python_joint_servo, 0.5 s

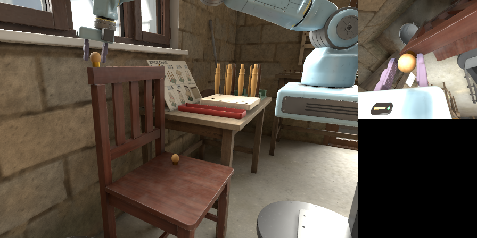R joints -26 66 16 38 -42 78 -144, 706 372 902, 19 5 -98, -34 -93 -11, 43. Torso joints 484. Camera 115 872 892, 49 -83 -25, -86 -51 1
arm.servo_j([-0.454, 1.152, 0.286, 0.669, -0.737, 1.370, -2.512])
arm.gripper.move(0.043)
torso.move(0.484)

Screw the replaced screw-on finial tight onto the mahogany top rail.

arm.servo_j([-0.456, 1.176, 0.313, 0.618, -0.794, 1.393, -2.864])
arm.gripper.move(0.026)
